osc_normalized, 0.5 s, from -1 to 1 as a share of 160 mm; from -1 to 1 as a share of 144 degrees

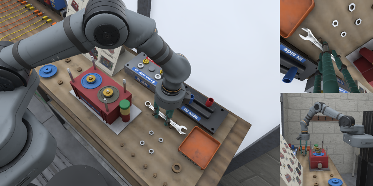R 510 -212 883, 1 0 -100, -100 1 -1, 43. Base. Camera 155 -365 1560, 46 37 -81, 65 -76 2

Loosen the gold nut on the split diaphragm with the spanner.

[0.001, 0.000, -0.003, 0.000, 0.000, 0.000, 0.95, 0.000, 0.000, 0.000]
